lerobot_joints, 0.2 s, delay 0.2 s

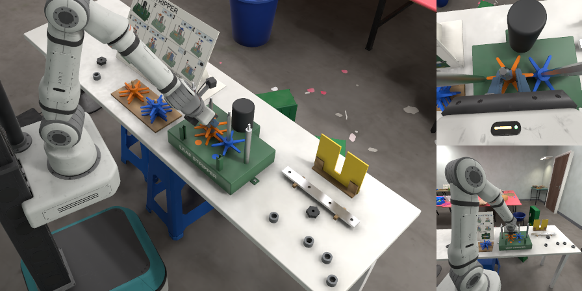R joints 27 9 137 69 22 76, 480 -125 121, 52 13 -84, 24 -97 0, 27. Torso joints 431. Base. Camera -46 -1087 1252, 33 57 -75, 87 -49 1
{"j1.pos": 26.9, "j2.pos": 9.3, "j3.pos": 136.6, "j4.pos": 69.0, "j5.pos": 22.3, "j6.pos": 76.3, "grip.pos": 24, "t1.pos": 430.8, "forward.pos": 0.0, "left.pos": 0.0, "turn_left.pos": 0.0}

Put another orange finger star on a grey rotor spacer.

{"j1.pos": 26.8, "j2.pos": 9.4, "j3.pos": 136.5, "j4.pos": 68.4, "j5.pos": 22.2, "j6.pos": 76.9, "grip.pos": 33, "t1.pos": 430.7, "forward.pos": 0.2, "left.pos": 0.0, "turn_left.pos": 0.0}
